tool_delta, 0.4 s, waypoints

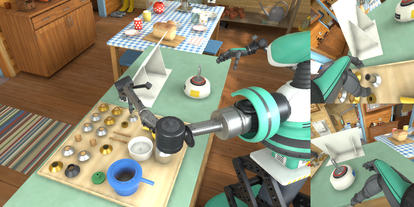R 412 719 1254, -57 65 -50, -68 -4 73, 96, tips 15 -12 123, 21 106 124, 4 106 125, -13 107 122, -28 104 102. L -123 765 934, 0 100 -1, 9 -1 -100, 71, tips 15 -5 124, 24 -90 126, 6 -91 125, -10 -40 66, -22 -39 59. Base. Camera 858, 0 63 78, 100 0 0

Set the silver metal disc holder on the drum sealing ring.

R500500500t500500500 L505501524500500500479t500489500i500511500m500512500r500500500l500500500 B500500500
